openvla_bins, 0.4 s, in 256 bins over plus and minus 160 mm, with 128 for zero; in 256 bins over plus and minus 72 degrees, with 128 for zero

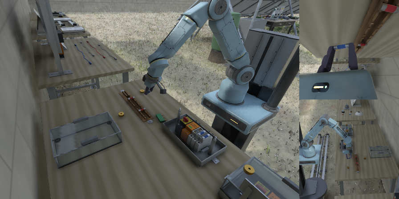R -14 -40 870, -28 70 66, -58 42 -70, 36. Base. Camera 524, 5 -83 -56

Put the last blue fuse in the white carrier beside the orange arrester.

171 130 58 121 139 130 95 128 128 128
